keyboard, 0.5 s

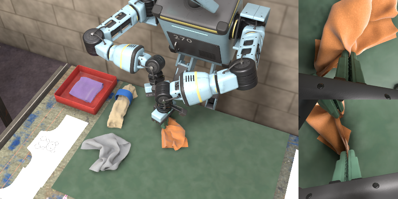R 4 1270 1049, 7 90 -42, -99 2 -14, 3. L 22 1270 957, 1 100 1, -63 2 -78, 3. Base. Camera 2158, -3 75 66, 100 3 0

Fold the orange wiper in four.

R> a10 f7 w14 x2 L> a9 f8 w14 e1 x3
